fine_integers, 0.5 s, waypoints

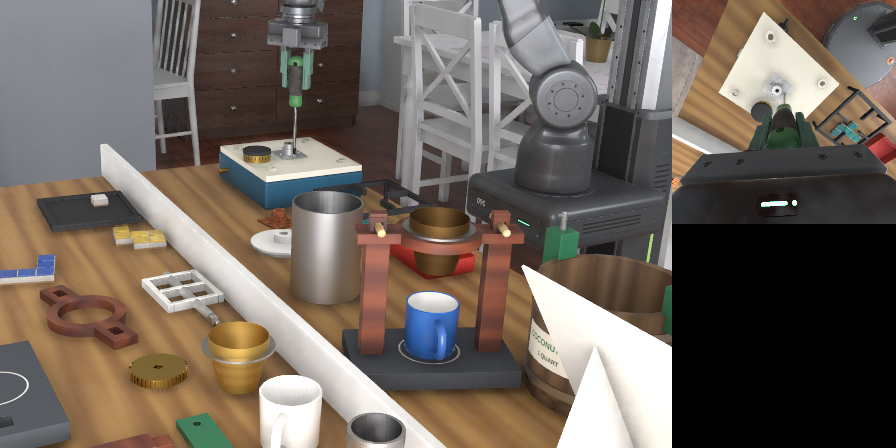R 442 -356 1009, 0 -1 -100, -68 74 -1, 33. Base. Camera 1314 1323 1403, -47 -81 -34, -87 49 4
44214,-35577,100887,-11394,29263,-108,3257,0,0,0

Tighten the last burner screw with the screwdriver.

44055,-35454,100607,6717,30702,-94,42,2,2,-1
